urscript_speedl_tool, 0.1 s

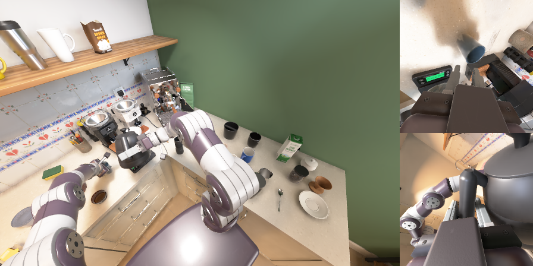R -316 472 320, -84 17 -51, -27 70 66, 41. L -583 744 428, -25 77 59, -69 -57 45, 30. Base. Head -40 46. Camera 852, 0 72 69, 100 0 0

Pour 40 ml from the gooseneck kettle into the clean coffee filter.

speedl(in_tool([0.005, 0.002, 0.002, 0.00, -0.01, 0.04]), a=5) # right
rq_move(170) # right
speedl(in_tool([0.000, 0.000, 0.000, 0.00, 0.00, 0.00]), a=5) # left
rq_move(173) # left
set_base([0.000, 0.000, 0.00])
set_head([0.00, 0.00])
